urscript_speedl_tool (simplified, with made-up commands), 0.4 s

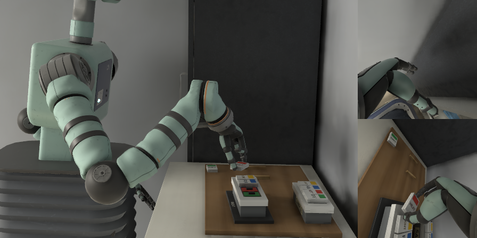R 148 348 1192, 28 94 -18, 55 0 84, 26, tips 13 12 105, 13 63 105, 6 38 53. L -103 628 1660, 59 51 -62, -34 -54 -77, 81, tips 13 10 103, 18 -89 104, 3 -89 105. Base. Camera 1301, 0 20 98, 100 0 0

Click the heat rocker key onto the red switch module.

right: speedl(in_tool([-0.078, -0.086, 0.015, 0.40, -0.01, 1.12]), a=5)
right: rq_move(221)
right: set_thumb([0.000, 0.004, -0.001])
right: set_index([0.002, -0.004, -0.001])
right: set_middle([0.000, 0.000, 0.000])
left: speedl(in_tool([0.000, 0.000, 0.000, 0.00, 0.00, 0.00]), a=5)
left: rq_move(0)
left: set_thumb([0.000, 0.000, 0.000])
left: set_index([0.000, 0.000, 0.000])
left: set_middle([0.000, 0.000, 0.000])
set_base([0.000, 0.000, 0.000])
